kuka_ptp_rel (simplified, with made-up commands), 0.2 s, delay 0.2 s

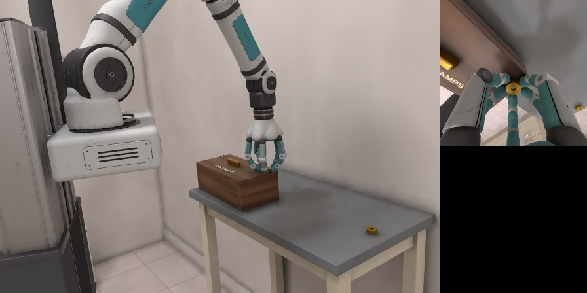R joints -29 37 112 0 31 110, 484 237 114, 0 0 -100, 16 -99 0, 30, tips 0 -24 146, 23 0 145, 13 18 145, -15 17 145, -23 -8 145. Torso joints 751. Base. Camera 136 -840 463, 19 95 -24, 97 -21 -8

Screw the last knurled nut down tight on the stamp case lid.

GRIP(41.6)
